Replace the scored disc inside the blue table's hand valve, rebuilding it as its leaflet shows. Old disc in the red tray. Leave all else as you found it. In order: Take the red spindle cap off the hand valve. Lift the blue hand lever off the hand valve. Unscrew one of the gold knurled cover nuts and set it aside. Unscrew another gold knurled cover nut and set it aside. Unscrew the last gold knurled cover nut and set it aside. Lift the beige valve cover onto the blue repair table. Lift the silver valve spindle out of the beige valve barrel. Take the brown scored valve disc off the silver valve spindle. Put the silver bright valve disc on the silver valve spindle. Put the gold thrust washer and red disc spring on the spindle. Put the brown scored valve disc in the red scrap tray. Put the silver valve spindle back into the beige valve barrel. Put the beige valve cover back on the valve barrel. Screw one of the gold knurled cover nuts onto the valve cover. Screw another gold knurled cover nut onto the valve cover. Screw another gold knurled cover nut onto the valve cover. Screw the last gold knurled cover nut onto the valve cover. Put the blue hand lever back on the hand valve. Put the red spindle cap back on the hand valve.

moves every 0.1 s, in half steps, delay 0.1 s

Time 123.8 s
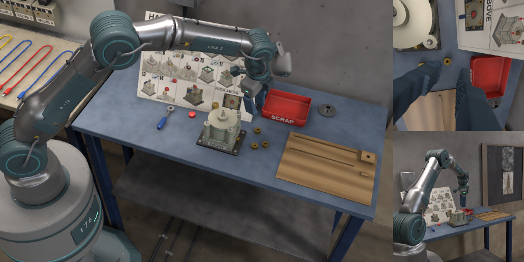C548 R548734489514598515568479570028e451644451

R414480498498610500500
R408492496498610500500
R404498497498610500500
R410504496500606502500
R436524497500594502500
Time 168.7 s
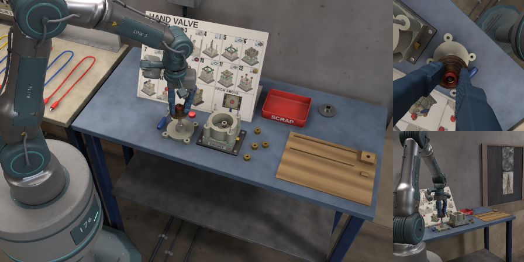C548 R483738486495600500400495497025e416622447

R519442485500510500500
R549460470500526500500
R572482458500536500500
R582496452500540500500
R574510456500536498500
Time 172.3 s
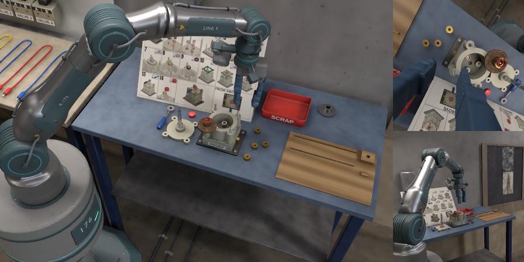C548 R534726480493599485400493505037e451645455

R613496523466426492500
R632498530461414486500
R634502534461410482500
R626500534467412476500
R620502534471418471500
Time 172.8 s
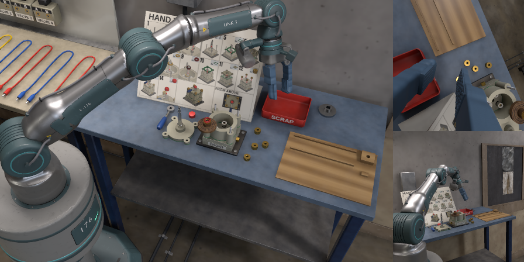C548 R563726487519590461418493444037e465672470

R612504537476422467500
R604510537480424467500
R598510535486426467500
R590514534490430468500
R582518534496432468500
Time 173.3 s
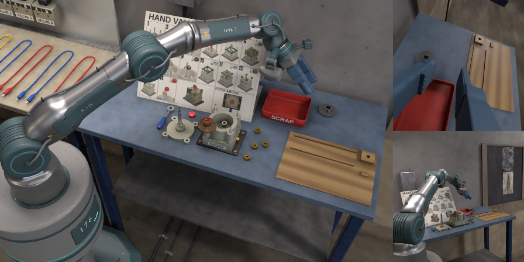C548 R592729497564572474470492405037e465673470

R574526532498434468500
R569538529501444474500
R571556527503462482500
R563570523504478490500
R541578514502490494500
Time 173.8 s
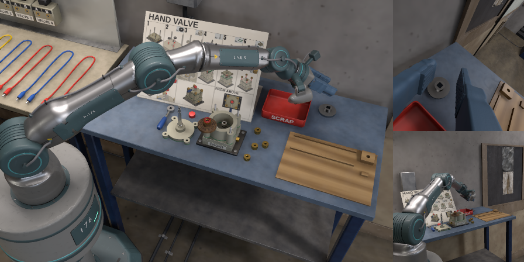C548 R612738505583555510517492402037e472681464

R518560507
R504528502
hold
hold
hold
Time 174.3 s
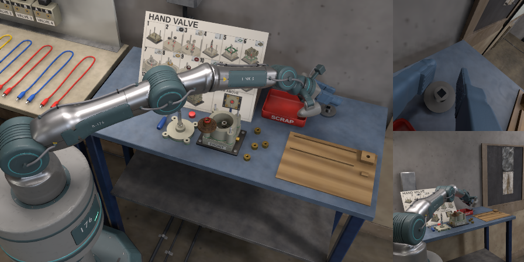C548 R619750507584553514521492403037e477697465

hold
R494498498
R492498498
hold
hold
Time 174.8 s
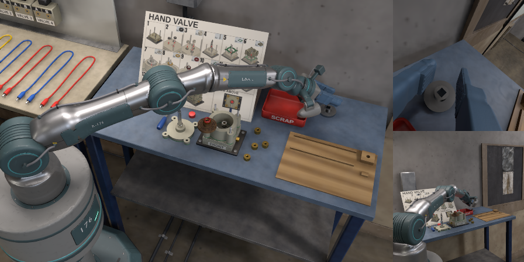C548 R619751507584553514521492403037e477697464

hold
R490518498498500504500
R488540501498500506500
R490542500
R492526500500500502500
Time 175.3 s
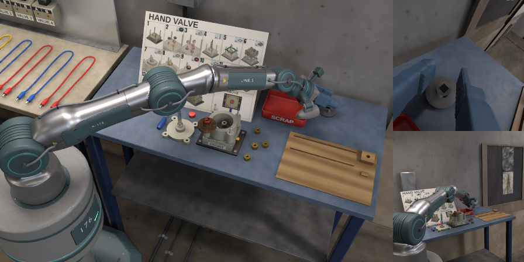C548 R618755508582555514521492403037e477699465

R492508500
R492500502
hold
hold
hold
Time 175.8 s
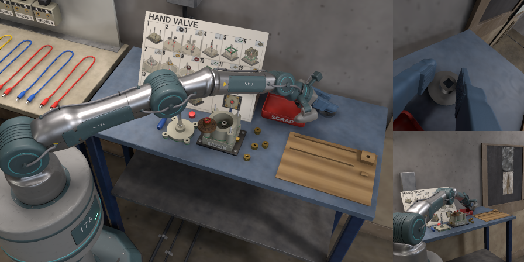C548 R617759508582556514521492403037e477701465

hold
hold
hold
R494494498
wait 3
R496498498
R496500498
hold
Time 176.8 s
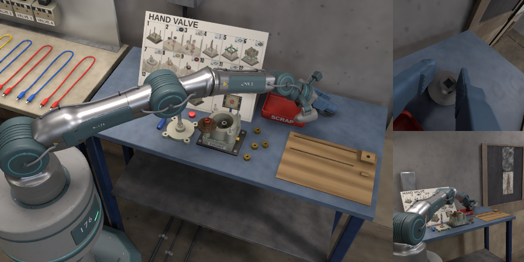C548 R617759508582556514521492403037e477702465

hold
hold
R494496498500500500478
hold
hold
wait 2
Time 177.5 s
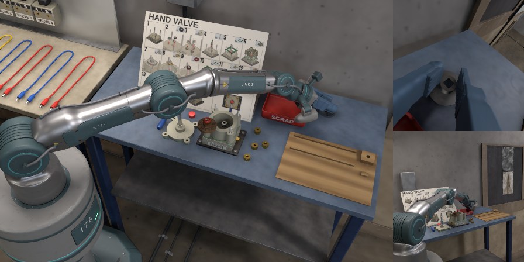C548 R617759508582556514521492403025e477702465

hold
R494490498
R494480498
R494462498
R494448498
R484430495500506500500
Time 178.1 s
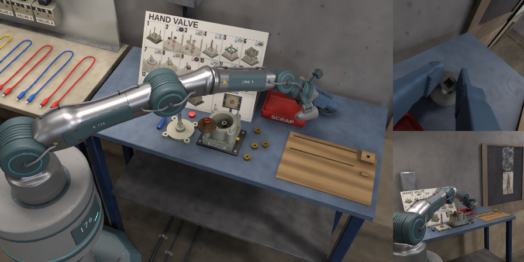C548 R617755508582556514521492403025e477700465

R465414488500518500500
R439404479500528498500
R414418470500532498500
R394434463500532500500
R382448460500534502500
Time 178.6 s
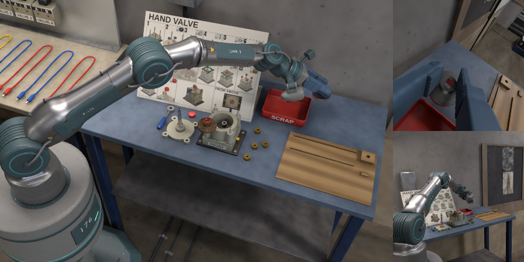C548 R604735504584555498503493400024e468675467

R374458458500536502500
R370468458500536502500
R366474458500536502500
R366478458498536502500
R366482458498536502500
